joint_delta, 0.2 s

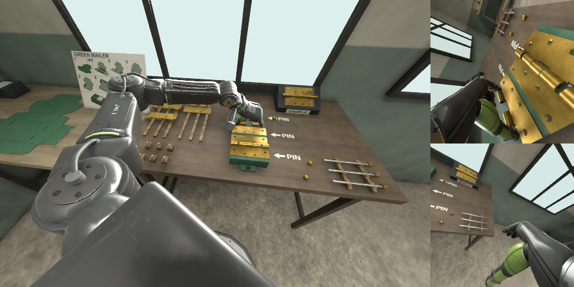R joints 116 75 -76 120 90 -95 45, 396 -314 1118, 0 0 -100, 100 0 0, 96, tips 15 -12 123, 21 106 124, 4 106 125, -13 107 122, -28 104 102. L joints 85 56 -92 102 70 -42 -14, 562 216 876, 37 21 -91, -50 87 0, 66, tips 16 8 124, 15 -103 125, 6 -43 69, -10 -42 59, -22 -41 53. Torso joints 353. Base. Head 37 50. Camera 83 46 1317, 51 39 -77, 60 -80 0

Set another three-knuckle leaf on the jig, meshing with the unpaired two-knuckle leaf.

L510502505502512489495499t500500501i500501501m500499505r500500504l501501503 B500500500
